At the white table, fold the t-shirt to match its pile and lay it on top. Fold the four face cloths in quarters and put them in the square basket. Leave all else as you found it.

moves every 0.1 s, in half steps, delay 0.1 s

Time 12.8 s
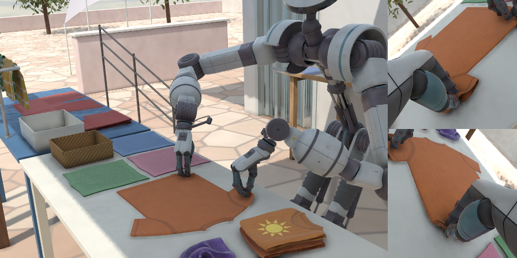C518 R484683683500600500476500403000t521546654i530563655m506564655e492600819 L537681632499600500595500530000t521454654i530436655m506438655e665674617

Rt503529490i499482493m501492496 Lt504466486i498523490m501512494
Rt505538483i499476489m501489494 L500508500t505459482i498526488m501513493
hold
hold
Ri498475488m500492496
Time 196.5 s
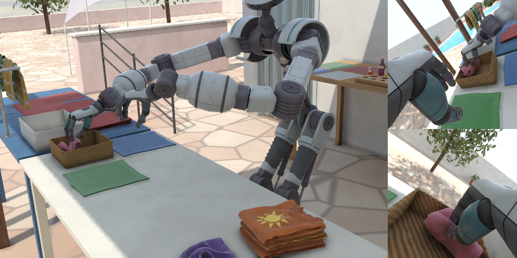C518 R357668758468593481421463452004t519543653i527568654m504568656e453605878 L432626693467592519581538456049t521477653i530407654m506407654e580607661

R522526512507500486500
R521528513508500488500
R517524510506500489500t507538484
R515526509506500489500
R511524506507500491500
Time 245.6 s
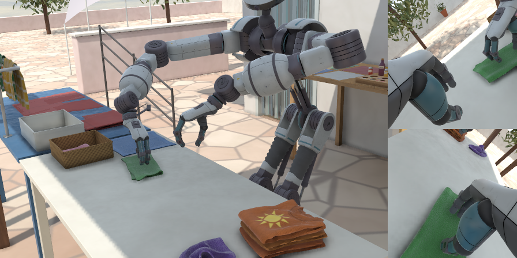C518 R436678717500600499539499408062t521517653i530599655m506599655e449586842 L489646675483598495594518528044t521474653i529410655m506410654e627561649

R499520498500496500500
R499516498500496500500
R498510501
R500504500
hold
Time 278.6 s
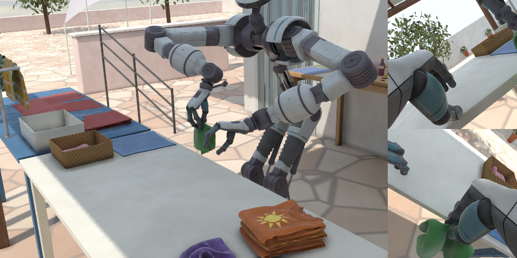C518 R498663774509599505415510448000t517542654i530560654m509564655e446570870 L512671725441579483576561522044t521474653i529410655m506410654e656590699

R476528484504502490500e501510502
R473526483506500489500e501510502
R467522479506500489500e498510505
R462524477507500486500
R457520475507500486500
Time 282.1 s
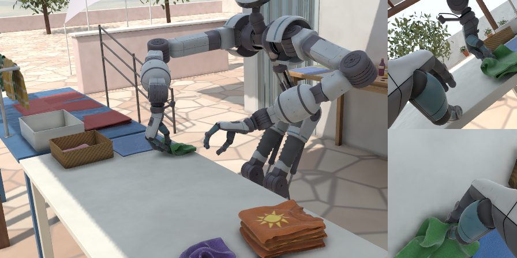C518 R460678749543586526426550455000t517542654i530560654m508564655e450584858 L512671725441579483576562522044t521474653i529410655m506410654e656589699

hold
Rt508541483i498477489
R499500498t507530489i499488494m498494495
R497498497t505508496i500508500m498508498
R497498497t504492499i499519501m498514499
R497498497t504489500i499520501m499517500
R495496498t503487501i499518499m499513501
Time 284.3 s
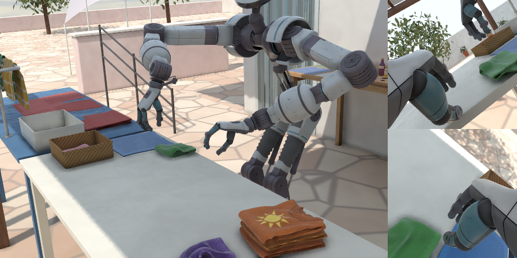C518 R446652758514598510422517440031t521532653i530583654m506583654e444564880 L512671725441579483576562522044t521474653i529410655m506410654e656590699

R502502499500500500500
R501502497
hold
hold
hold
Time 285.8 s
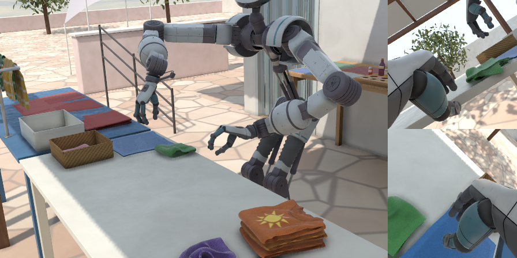C518 R440651779508599510436513424040t521528653i530588654m506588654e442564906 L513682751430564468558577527023t522463653i529422654m506418654e635615700

R494500568498480501500e506496578 L467518572494494511500t500502501e420576521
R495500567498482501500e509500579 L466516568495496509500e425574529
R498500562498482501500e511502573 L465514562496496506500e434566530
R498500557498482501500e513502566 L462508555498496505500e439556530
R499502548498484501500e511502558 L458506546497496503500e444544526
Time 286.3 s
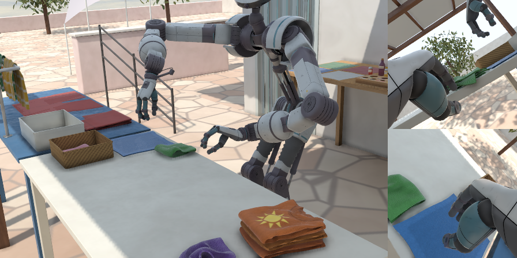C518 R439651796505600509451510414040t521528653i530588654m506588654e444564926 L503686768427557462551582526026t521465653i529419654m506419654e616634707

R499504544498486501500e512502549 L456504536e449536523
R498504538500488500500 L456504525e456526518
R499502529499490498500 L462502518501500502500e463518515
R500498515499494498500 L478500509
R500500504500498500500 L494500502500500500500
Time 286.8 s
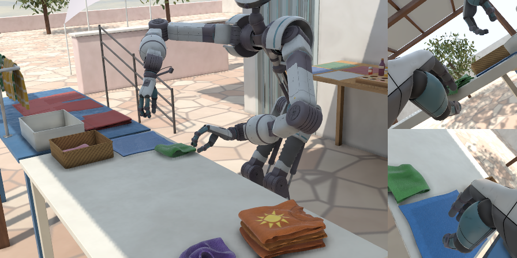C518 R439651805504600508460509409040t521528653i530588654m506588654e447564936 L493687775427556461549583526026t521465653i529419654m506419654e605640712

L500500500
hold
hold
hold
L497498499498498501500t500502500i500499500m500499500
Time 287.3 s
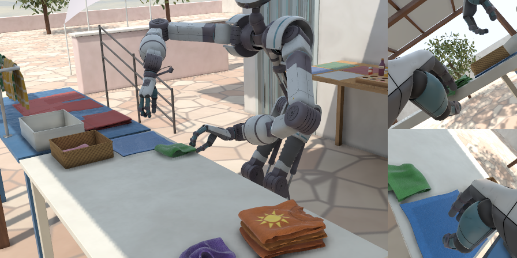C518 R439651805503600508460509409040t521528653i530588654m506588654e447564936 L493687775427556461549583526026t521465653i529419654m506419654e605640712

L496498495499498503500t500505500i500495500m500495500
L493496494499498503500t500508500i500492500m500492500
L492496492497498503500t500508500i500492500m500492500
L490496491498498505500
L489496489498498505500
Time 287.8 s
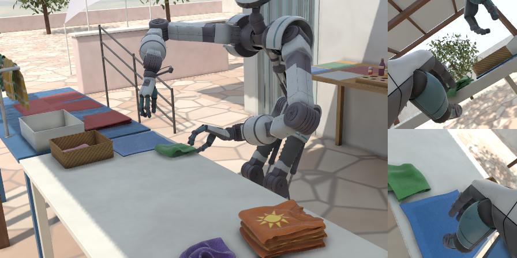C518 R439651805503600508460509409040t521528653i530588654m506588654e447564936 L491686773426553459547585526043t521473654i529410655m506410654e605641712

L487494490497498503500
L487494490497498503500
L487496490498498505500
L486496488498496505500e487498501
L484494487497496503500
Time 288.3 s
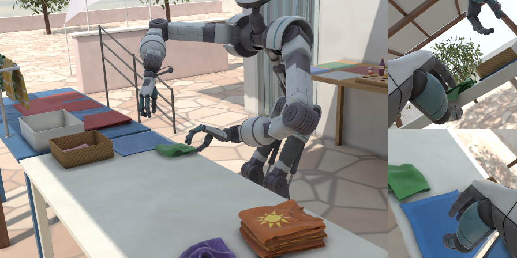C518 R439651805503600508460509409040t521528653i530588654m506588654e447564936 L488684770425549456542587525045t521475653i529409655m506409654e603641713

L485494489497498503500
L491494495
L497490497
L499484498
L500482500
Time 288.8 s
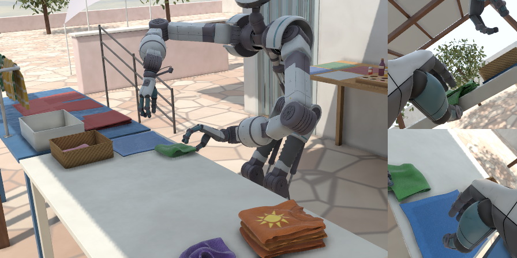C518 R439651805503600508460509409040t521528653i530588654m506588654e447564936 L485681768425547454541588524045t521475653i529409655m506409654e602640712

L500482500
L500484500
L497486499
L497486497e493492494
L497488497
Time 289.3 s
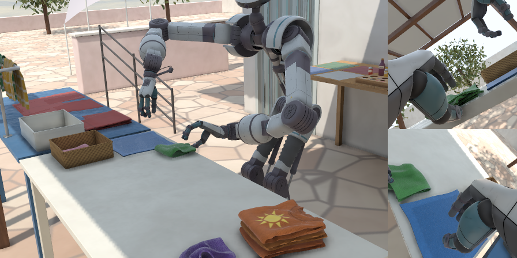C518 R439651805503600508460509409040t521528653i530588654m506588654e447564936 L485677768425547454541588524045t521475653i529409655m506409654e602638711

L497492497
L497496499
hold
L500500500
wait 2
L500502500t500494500i500503500m500503500
L503506501t500493500i500505500m500504500
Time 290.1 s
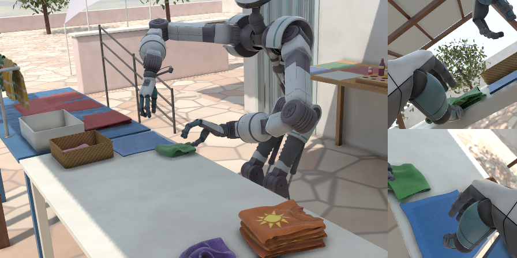C518 R439651805503600508460509409040t521528653i530588654m506588654e447564936 L484676768425547454541588524045t521475653i529409655m506409654e601638711

L503508501t500493500m500504500
L503508501t500495500i500505500m500504500
L503508501t500495500i500505500m500504500
L503508501t500496500i500505500m500504500
L503508501t500496500i500505500m500504500
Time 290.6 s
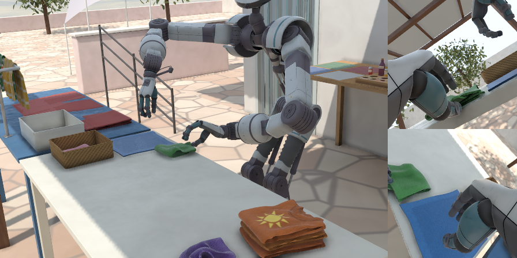C518 R439651805503600508460509409040t521528653i530588654m506588654e447564936 L485678768425547454541588524028t522465654i529418655m506416654e602639711

L503508501t500495500i500505500m500504500
L503508501t500495500i500505500m500504500
L502506499t500495500i500505500m500504500
Lt500495500i500505500m500504500
L500502500t500495500i500505500m500505500
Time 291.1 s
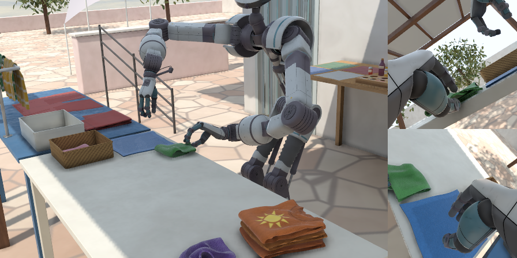C518 R439651805503600508460509409040t521528653i530588654m506588654e447564936 L486680768425547454541588524014t522458654i529425655m506422654e602640712

Lt500494499i500505500m500505500
Lt500494499i501506500m500505500
Lt500493499i501506500m500505500
Li500506499m500505500
Lt500493499i500507499m500505500
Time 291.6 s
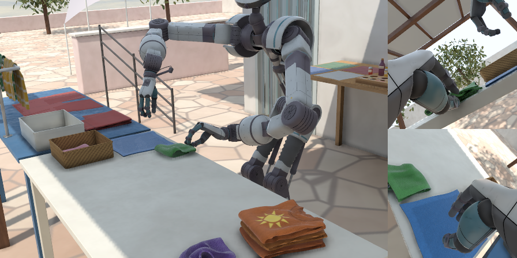C518 R439651805503600508460509409040t521528653i530588654m506588654e447564936 L486680768425547454541588524002t521454654i530433655m506431654e602640712

Lt500492499m500505500
Lt500497499i500503499m500505500
Li499502499m500506500
Lt501486496i499509497m500503498
Lt502472490i499518493m501506495
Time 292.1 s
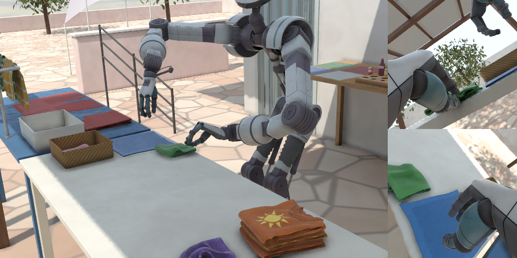C518 R439651805503600508460509409040t521528653i530588654m506588654e447564936 L486680768425547454541588524000t521455654i530434655m505436655e602640712

Lt504460483i498526488m501509493
Lt505459481i497527487m501511494
hold
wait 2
L495484498502500499500
L490470498504500494500e494480490
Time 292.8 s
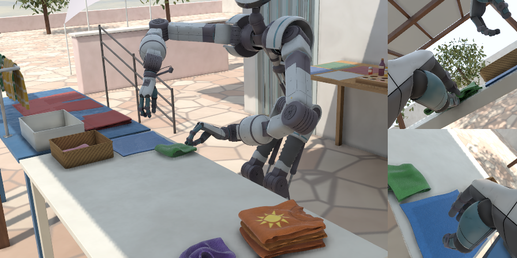C518 R439651805503600508460509409040t521528653i530588654m506588654e447564936 L486679768425548455541588525000t522452654i531436655m505437653e603639712

L490462496505500491500e492474486
L488460496505500491500e494476485
L485460495506500489500e495476487
L482456492508500488500e492472486
L478456490509500485500e489470485
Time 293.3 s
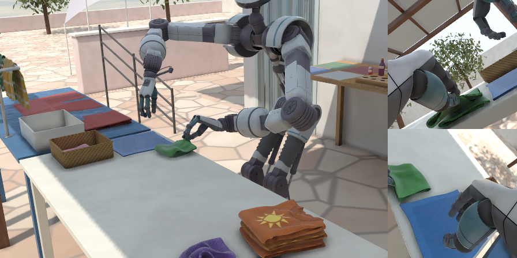C518 R439651805503600508460509409040t521528653i530588654m506588654e447564936 L483670767429556457548583529000t522451654i531436655m505437653e600632708

L475458491510500483500e485470485
L467456488510500483500e481466486
L460458482512500482500e477462486
L454460478513500479500e470458486
L450464478512500478500e467458488
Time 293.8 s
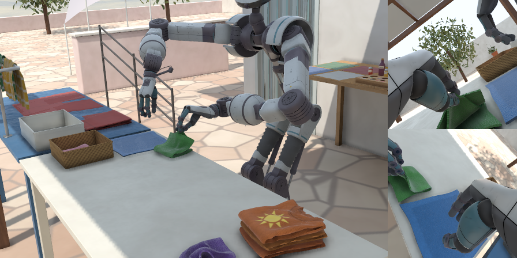C518 R439651805503600508460509409040t521528653i530588654m506588654e447564936 L474659764440571464561570537000t522451654i531436655m505437653e595623704

L447466477512500478500e466458490
L446472475514500477500e465458493
L443476472516500476500e461458495
L441480473518500475500e458458498
L438484472517500473500e455462501
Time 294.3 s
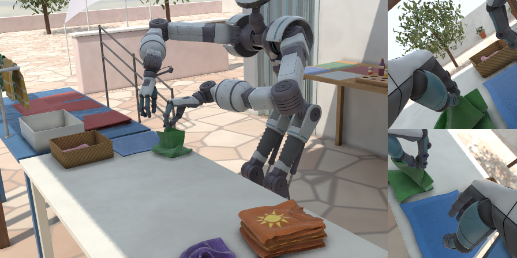C518 R439651805503600508460509409040t521528653i530588654m506588654e447564936 L460652757458587474574550545000t522451654i531436655m505438653e584611702

L438484470515500474500e453462502
L441490473515500474500e451468507
L443494472514500477500e456470508
L444500474515500479500
L447508472513498479500
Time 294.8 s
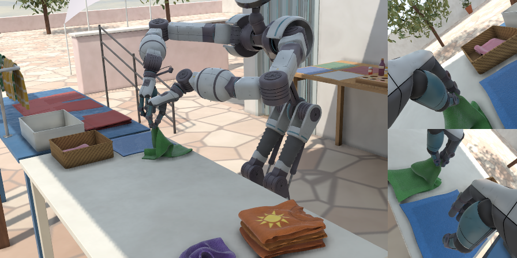C518 R439651805503600508460509409040t521528653i530588654m506588654e447564936 L443651750482598489584521550000t522450654i531436655m505438653e572603704

L448510474512500482500
L451512475510500483500
L456514477508500484500e458488518
L462518481509500485500e462490518
L466520482508500488500e466496518
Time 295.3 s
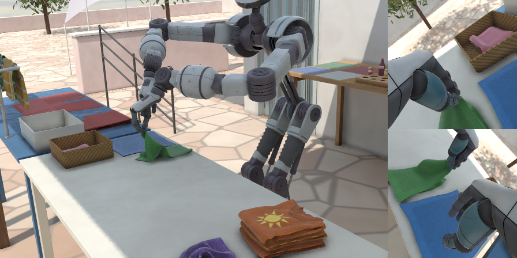C518 R439651805503600508460509409040t521528653i530588654m506588654e447564936 L432654745498600498586502552000t522450653i531436655m505438653e560600709

L470522484507500491500
L475524487505500491500
L480522489503498492500
L487512495
L497504499502500499500
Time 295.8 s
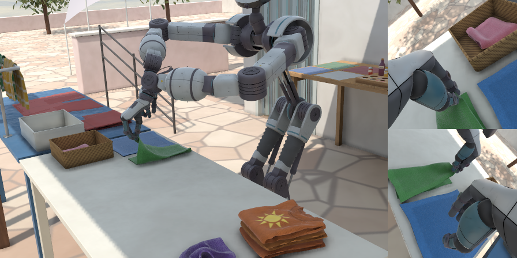C518 R439651805503600508460509409040t521528653i530588654m506588654e447564936 L425660741508600504585491552000t522449653i531436655m505438653e553601713

hold
hold
hold
hold
L502504490499504498500
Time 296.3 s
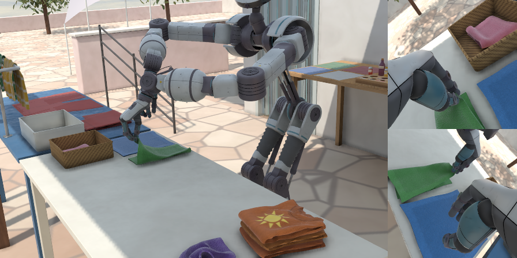C518 R439651805503600508460509409040t521528653i530588654m506588654e447564936 L426660741508600505585491552000t522449653i531436655m505438653e553601713

L505506481501508497500
L506508474503508497500
L506512474502508495500
L500516480502508495500
L494520492504508494500
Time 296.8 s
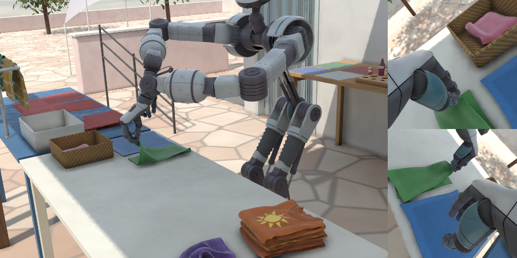C518 R439651805503600508460509409040t521528653i530588654m506588654e447564936 L427662736511599506588487546000t522449653i531436655m505438653e555602712

L490528498504508494500
L489534500503508492500e481504512
L487534501501506493500
L486532504502504495500
L487532505504504494500
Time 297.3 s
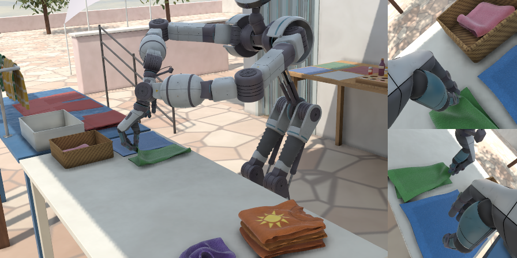C518 R439651805503600508460509409040t521528653i530588654m506588654e447564936 L424670736518598508590480539000t522449653i531436655m505438653e550604716

L486530508503504492500
L486524508501504493500
L487522510500504496500
L489518509501502497500
L490514508501502497500
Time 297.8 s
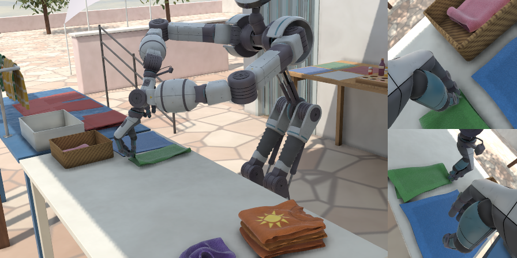C518 R439651805503600508460509409040t521528653i530588654m506588654e447564936 L421678738524597510590474535000t522449653i531436655m505438653e544607721

L493508505501500497500
hold
hold
hold
L500498500t504467485i497523489m501506496
L498496501t502485493i498507496m501497499
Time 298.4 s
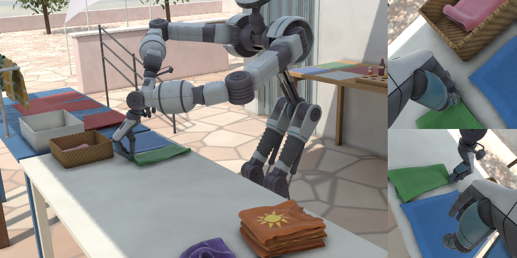C518 R439651805503600508460509409040t521528653i530588654m506588654e447564936 L420679739526596510589472535000t522449653i531436655m505438653e542607723

L497496499t500506499i499489500m501487501
L497496499t500514500i499487499m500485501
Lt501516501i499487499m500487501
Lt500511501m500494501
Lt500503500i500498500
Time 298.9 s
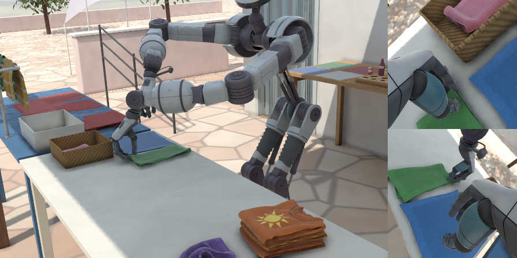C518 R439651805503600508460509409040t521528653i530588654m506588654e447564936 L419678739526596510589472535024t521464653i529420654m506420655e542607723

Lm500501500
hold
hold
L495482498499500503500t500504500i500496500m500496500
L492468497498500505500t500507500i500492500m500492500
L500462500497500508500t500510500i500490500m500490500e511480485
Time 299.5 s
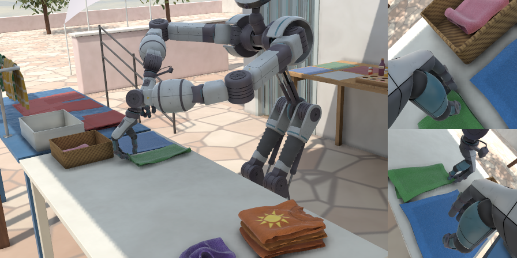C518 R439651805503600508460509409040t521528653i530588654m506588654e447564936 L418674738524597509590474535030t521467653i530417654m506417654e542605722

L514470503496496510500t500511500i500489500m500489500e528486473
L538476504494490516500t500511500i500489500m500489500e554494458
L560484509492484518500t500511500i500489500m500489500
L570486512492482518500t500510500i500491500m500491500
L571496514493484514500
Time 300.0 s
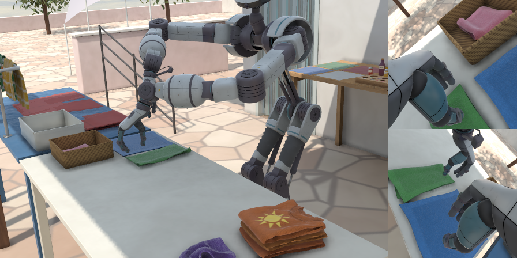C518 R439651805504600508460509409040t521528653i530588654m506588654e447564936 L429668740508600504588490546064t521484653i530399654m506399655e557604712

L564504512494486511500
L557512513495488509500e547510478
L553516513496488506500e539508484
L548518510497490503500
L541520511499492503500
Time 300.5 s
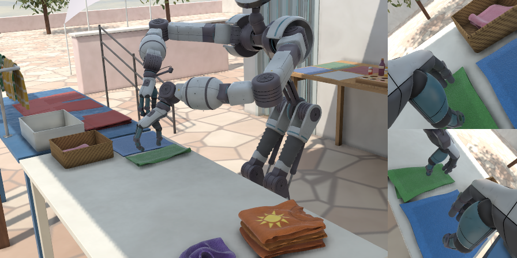C518 R439651805503600508460509409040t521528653i530588654m506588654e447564936 L444671743499600499582501557069t521487653i530397654m506397655e570608706

L534520510498494501500
L519512505500496500500
hold
hold
hold
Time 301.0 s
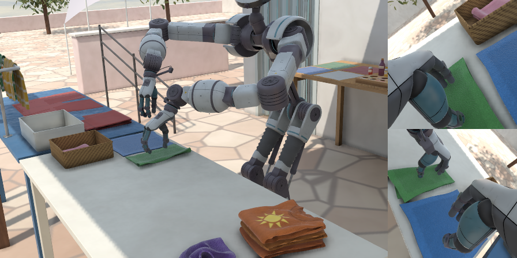C518 R439651805503600508460509409040t521528653i530588654m506588654e447564936 L449674744498600499581502559069t521487653i530397654m506397655e574610705

L500508500
L500516500
L500522500
L500524500
L500524500e499504503
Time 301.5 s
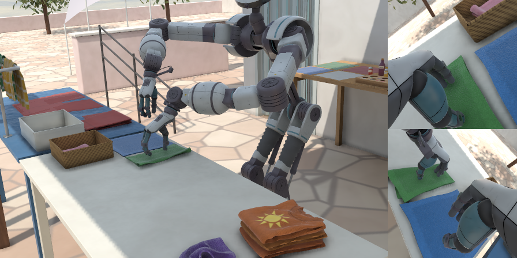C518 R439651805503600508460509409040t521528653i530588654m506588654e447564936 L449678744499600499581502559069t521487653i530397654m506397655e574612706

L500520500
L500510500
hold
hold
L510506498500502500500
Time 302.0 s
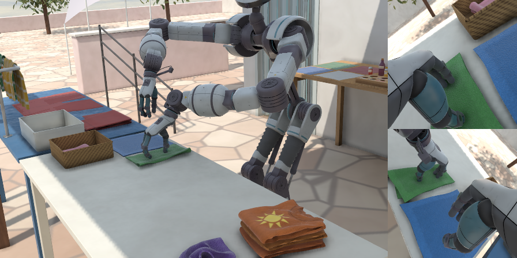C518 R439651805503600508460509409040t521528653i530588654m506588654e447564936 L449680744498600499580502559070t521487653i530397654m506397654e573613706

L520506496500504500500
L528506495500504500500
L533506495499504498500t500501501
L536506498499506498500t500502501
L537506500500506500500
